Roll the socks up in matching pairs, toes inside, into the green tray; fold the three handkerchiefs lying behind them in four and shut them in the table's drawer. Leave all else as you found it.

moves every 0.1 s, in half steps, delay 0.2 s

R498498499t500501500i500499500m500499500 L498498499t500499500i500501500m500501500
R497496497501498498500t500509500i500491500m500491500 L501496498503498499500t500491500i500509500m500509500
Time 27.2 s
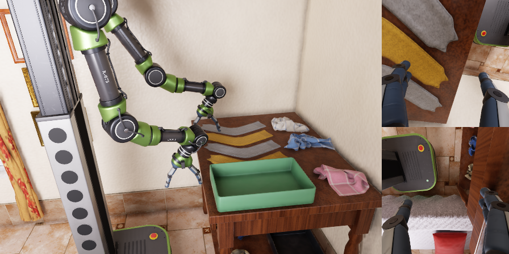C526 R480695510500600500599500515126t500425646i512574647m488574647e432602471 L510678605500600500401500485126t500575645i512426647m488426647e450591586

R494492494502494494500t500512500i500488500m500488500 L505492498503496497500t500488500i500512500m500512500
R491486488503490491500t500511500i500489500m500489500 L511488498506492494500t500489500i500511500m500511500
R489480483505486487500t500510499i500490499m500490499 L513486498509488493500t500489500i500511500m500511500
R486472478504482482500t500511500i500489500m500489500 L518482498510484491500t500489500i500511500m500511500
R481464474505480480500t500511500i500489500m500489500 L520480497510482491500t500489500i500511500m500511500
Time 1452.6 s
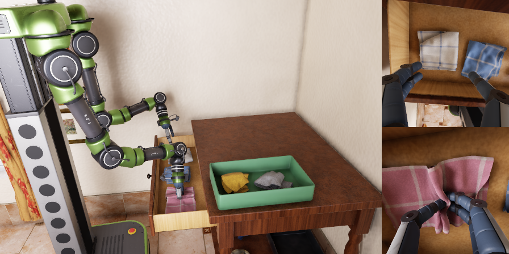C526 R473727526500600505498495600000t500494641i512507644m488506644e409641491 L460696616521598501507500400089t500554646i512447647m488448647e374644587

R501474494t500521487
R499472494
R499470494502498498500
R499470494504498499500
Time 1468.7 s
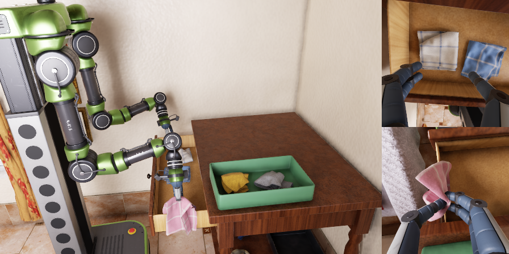C526 R476692481501600506493494600000t500494641i512507644m488506644e390644477 L460696616521598501507500400089t500554646i512447647m488448647e374644587

R498526500494500501500
R498524498494500499500
R498520500494500499500
R498516500
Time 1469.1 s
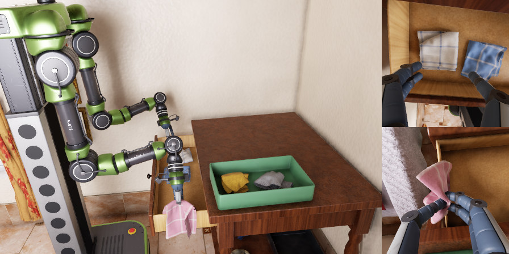C526 R476697481500600503493497600000t500494641i512507644m488506644e390644477 L460696616521598501507500400089t500554646i512447647m488448647e374644587

hold
hold
hold
hold
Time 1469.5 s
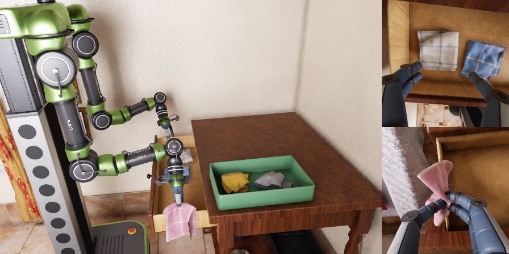C526 R476700481501600500493500600000t500494641i512507644m488506644e390644477 L460696616521598501507500400089t500554646i512447647m488448647e374644587

hold
hold
hold
R498500500
R497502504498500500500
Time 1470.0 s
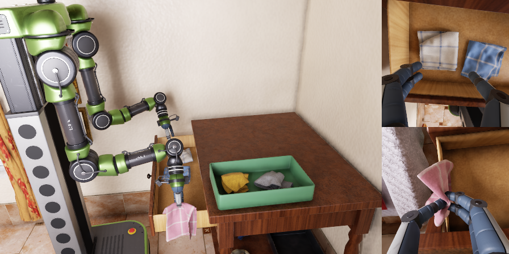C526 R476700481501600500493500600000t500494641i512507644m488506644e390644477 L460696616521598501507500400089t500554646i512447647m488448647e374644587

R497504508
R498508512496500501500
R498510516494500501500
R497514518492500501500
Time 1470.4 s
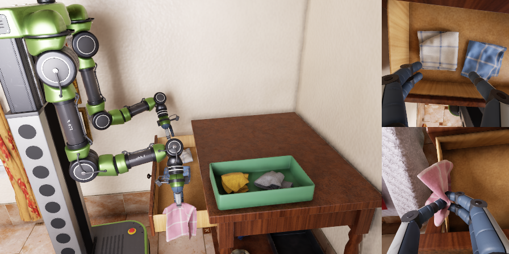C526 R475700481501600499493501600000t500494641i512507644m488506644e390644477 L460696616521598501507500400089t500554646i512447647m488448647e374644587

R497514520492500499500
R497514520492500499500
R497514520492500499500
R497514520490500500500
